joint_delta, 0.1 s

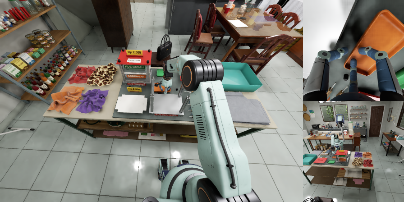R joints -11 52 69 -1 51 12, 597 127 831, 0 1 -100, 100 0 0, 30, tips 0 -23 146, 19 12 146, -20 12 146. Torso joints 270. Base. Camera 43 213 1507, 55 3 -84, 5 -100 0

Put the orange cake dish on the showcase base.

R500500500500500500496t500504500i497498500m503498500 B500500500
